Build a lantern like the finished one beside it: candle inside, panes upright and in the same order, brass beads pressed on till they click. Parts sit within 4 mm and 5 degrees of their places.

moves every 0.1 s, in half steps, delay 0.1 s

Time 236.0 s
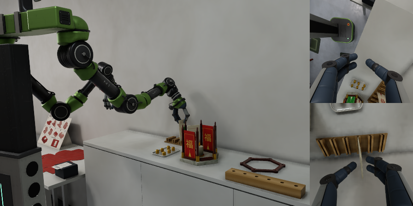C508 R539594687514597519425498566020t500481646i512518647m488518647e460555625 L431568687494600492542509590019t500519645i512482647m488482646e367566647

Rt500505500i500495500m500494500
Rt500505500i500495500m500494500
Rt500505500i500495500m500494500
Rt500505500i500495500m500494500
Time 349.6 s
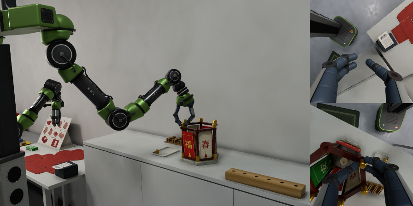C508 R534581611490599502403490523014t500484645i512516647m488515646e454567583 L350591683498600491493509599019t500519645i512482647m488482646e309586617

hold
hold
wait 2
R495490498499500498500
R495476498499500494500
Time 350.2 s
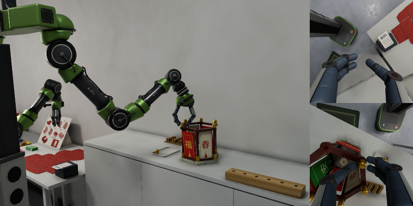C508 R534581611490599502403490523024t500479645i512520647m488520646e454567583 L350591683498600491493509599019t500519645i512482647m488482646e309586617

R493466499498500487500
R491466500496500478500
R489476501494500478500
R492486502497500484500
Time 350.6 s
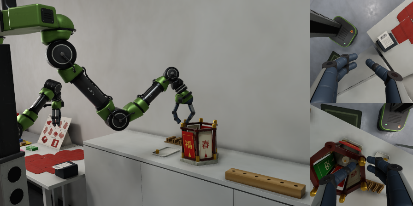C508 R534576610498600500403498523024t500479645i512520647m488520646e452568584 L350591683498600491493509599019t500519645i512482647m488482646e309586617

R496492500
hold
hold
hold
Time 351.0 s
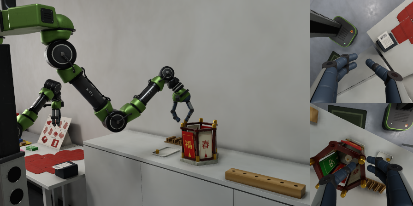C508 R533575611503600499403503523024t500479645i512521647m488520646e451569584 L350591683498600491493509599019t500519645i512482647m488482646e309586617

hold
hold
Rt500508500i500491500m500491500
Rt500513500i500486499m500486499
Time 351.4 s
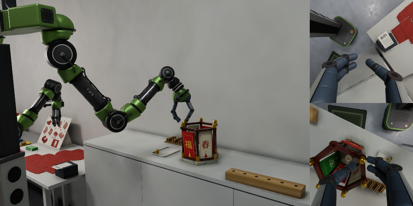C508 R533575611503600499403503523021t500481645i512519647m488519646e451569584 L350591683498600491493509599019t500519645i512482647m488482646e309586617

hold
hold
hold
hold
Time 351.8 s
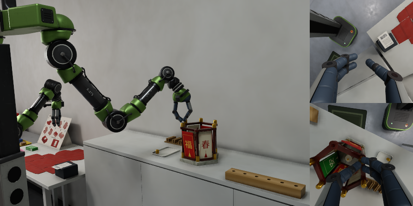C508 R533575611503600499403503523000t500492645i512507646m488506645e451569584 L350591683498600491493509599019t500519645i512482647m488482646e309586617

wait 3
R497508499
R499520498
R500528500
R500528500
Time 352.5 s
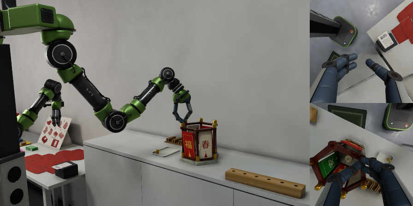C508 R534577611503600499403503523000t500492645i512506645m488506645e450569583 L350591683498600491493509599019t500519645i512482647m488482646e309586617

R498532501498500501500t500501499
R499540503t500502499m500502502
R501540502t500504498i500502501m500503503
Rt500506499i500504503m500505505
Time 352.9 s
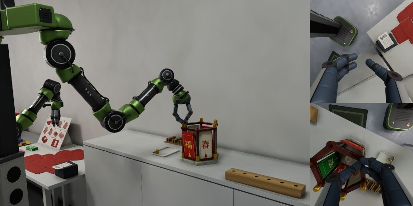C508 R534578611504600499403504523000t500491645i512505644m488504644e450569584 L349591683499600491493509599019t500519645i512482647m488482646e309586617

Rt500507498i500505504m500507505
Rt500509498i500507505m500509506
hold
hold
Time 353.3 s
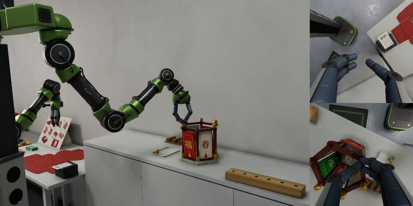C508 R534577611505600499403505523000t500492646i512506645m488505645e450569584 L349591683499600491493509599019t500519645i512482647m488482646e309586617

R498526496t500501499i500501501m500502501
R495512494t500501498m500503501
R497496493t500501497i500502501m500504501
R497480495t500503497i500503501m500505502
R498466496t500503498i500504502m500506503
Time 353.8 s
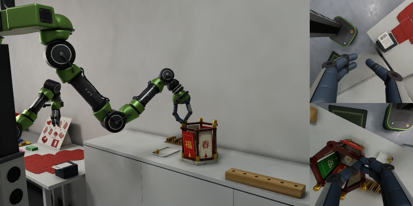C508 R534578611503600499403503523000t500492644i512506645m488506645e450569584 L350591683498600491493509599019t500519645i512482647m488482646e309586617

R496456495t500501501
R494464496t500499502i500499500m500499500
Ri500498499m500496499
Rt500499501m500496498
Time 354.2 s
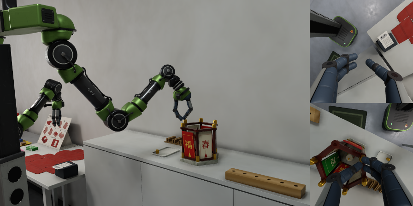C508 R534572611503600499403503523000t500493644i512508646m488510647e452568585 L350590683498600491493509599019t500519645i512482647m488482646e309586617

hold
hold
R497498499i500499500
hold
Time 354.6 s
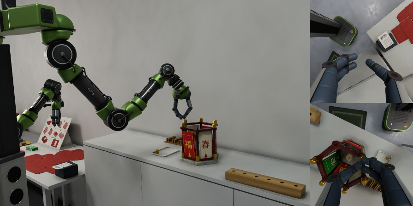C508 R534572611503600499403503523000t500493645i512507646m488506645e452568585 L350591683498600491493509599019t500519645i512482647m488482646e309586617

hold
hold
hold
hold
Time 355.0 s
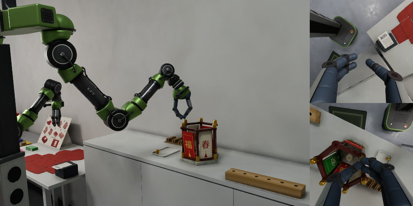C508 R534572611503600499403503523000t500493645i512506646m488506645e452568585 L350591683498600491493509599019t500519645i512482647m488482646e309586617

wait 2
Rt500490501i500511501m500511501
Rt500487501i500516501m500513501
Rt500476500i500522500m500519501
Rt500473500i500525500m500522501
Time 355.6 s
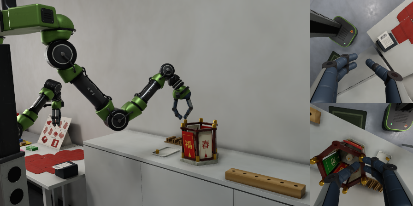C508 R534572611503600499403503523017t500482646i512517647m488516646e452568585 L350591683498600491493509599019t500519645i512482647m488482646e309586617

Rt500470500i500529500m500527501
Rt500472500i500526501m500533500
Rt500472500i500528500m500533500
Rt500475500i500525500m500530499
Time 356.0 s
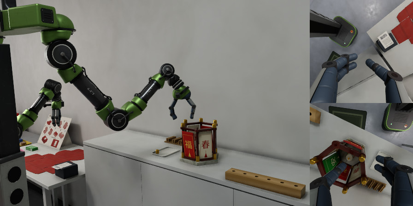C508 R534572611503600499403503523086t500446646i512550648m488550648e452568585 L350591683498600491493509599019t500519645i512482647m488482646e309586617

hold
hold
R485496520504502498500t500507499i500493499m500492499
R471496545506504499500t500511499i500490499m500488500
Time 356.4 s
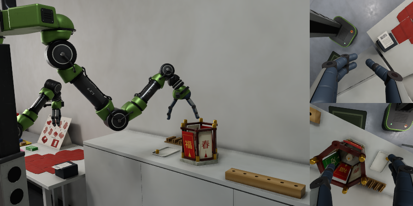C508 R534572611503600499403503523126t500426646i512570647m488573647e452568585 L350591683498600491493509599019t500519645i512482647m488482646e309586617

R447498574510506502500t500510499i500490499m500489499
R429504592511508504500t500510499i500489499m500489499
R420518592511508504500t500512500i500488500m500489500
R422538582509508505500t500512500i500488500m500488500
